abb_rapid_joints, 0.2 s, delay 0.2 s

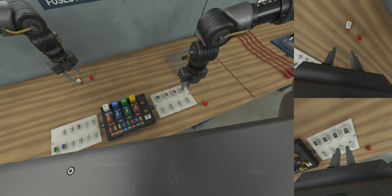R joints 107 38 -118 129 -69 0 -6, 415 -257 117, 0 0 -100, 7 -100 0, 18. L joints 105 34 -118 91 -70 12 6, 565 299 122, 0 0 -100, 63 -77 0, 42. Torso joints 744. Base. Camera 116 -11 602, 47 -8 -88, -16 -99 0
T_ROB_R: MoveAbsJ [107.1,37.8,-117.8,129.2,-68.6,-0.1,-5.7], vmax, fine, tool0;
T_ROB_R: g_MoveTo 17.7;
T_ROB_L: MoveAbsJ [104.6,33.7,-117.9,91.3,-70.0,11.7,6.0], vmax, fine, tool0;
T_ROB_L: g_MoveTo 42.1;
Set_torso [744.4];
Set_base [0.0,0.0,0.0];

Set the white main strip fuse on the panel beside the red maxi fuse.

T_ROB_R: MoveAbsJ [107.2,37.8,-117.8,129.3,-68.6,-0.1,-5.6], vmax, fine, tool0;
T_ROB_L: MoveAbsJ [99.7,30.3,-121.2,74.6,-66.7,14.9,-5.6], vmax, fine, tool0;
Set_base [0.1,0.0,0.0];
